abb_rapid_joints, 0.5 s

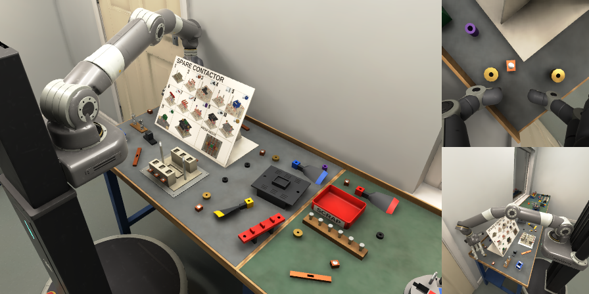R joints -16 70 14 47 -46 95 -137, 698 230 43, -20 -17 -97, -72 69 3, 38, tips 0 -32 157, 30 124 158, 0 29 160, -30 125 157. Torso joints 717. Base. Camera -269 -872 831, 58 55 -60, 68 -73 -1
MoveAbsJ [-16.1,70.3,14.0,46.8,-46.3,94.6,-136.8], vmax, fine, tool0;
g_MoveTo 37.7;
Set_thumb [0.0,-31.7,157.4];
Set_index [30.3,124.0,157.7];
Set_middle [0.0,29.2,160.4];
Set_ring [-30.3,124.9,156.7];
Set_torso [716.9];
Set_base [0.0,0.0,0.0];

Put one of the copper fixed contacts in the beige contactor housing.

MoveAbsJ [-13.0,62.6,15.1,59.7,-42.8,84.3,-126.3], vmax, fine, tool0;
g_MoveTo 37.3;
Set_thumb [0.0,-32.2,157.4];
Set_index [30.3,124.8,157.2];
Set_middle [0.0,29.1,160.5];
Set_ring [-30.3,125.4,156.9];
